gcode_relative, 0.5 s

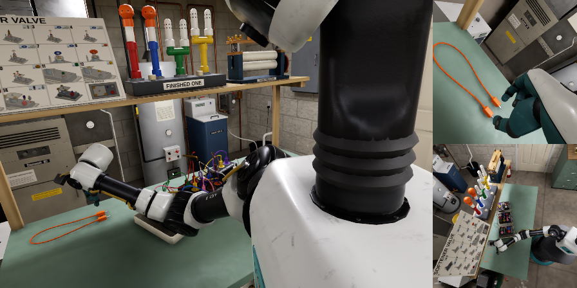R 546 -599 109, 1 -12 -99, 73 -68 9, 16, tips 15 25 125, 15 68 125, 6 44 74, -10 40 66, -21 40 59. Base. Camera 123 163 547, -2 -95 -32, -100 4 -6

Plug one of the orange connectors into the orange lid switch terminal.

G91 G1 X-6.1 Y-31.2 Z-46.9 A6.0 B0.3 C-13.7 S15.8
